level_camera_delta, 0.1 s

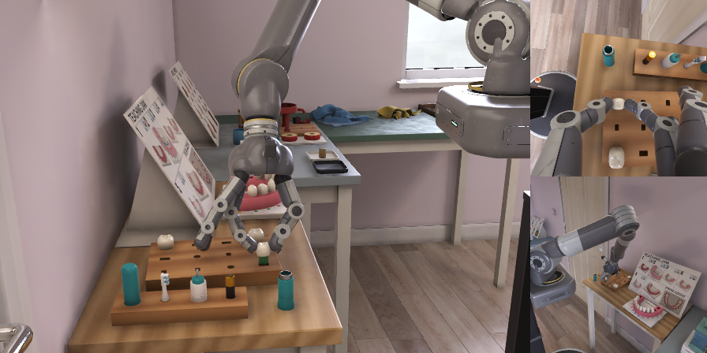R -10 366 858, 1 90 -44, -99 -5 -11, 18, tips 0 -22 176, 30 105 172, 0 20 178, -30 100 174. Base. Camera 435, 0 28 96, 100 2 0

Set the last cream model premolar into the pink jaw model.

R500482514500507500485t500506498i500497501m500491497r500496502 B500500500
